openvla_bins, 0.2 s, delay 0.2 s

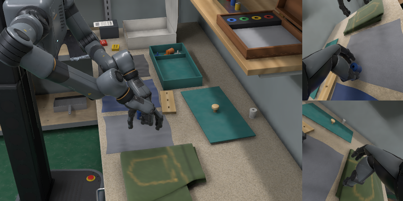R -25 89 1528, 2 85 52, 100 -2 -1, 80, tips 17 -2 123, 28 95 125, 6 95 125, -13 40 67. L -48 39 1767, 3 85 53, -70 -36 61, 42, tips 17 -18 124, 26 -76 125, 6 -76 124, -13 -40 66. Base. Camera 1805, -3 -85 -53

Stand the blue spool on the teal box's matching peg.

128 128 128 128 128 128 212 128 128 128 128 128 128 128 128 128 128 128 128 128 128 128 128 128 128 75 128 126 128 128 131 128 128 130 128 128 128 128 128 128 128
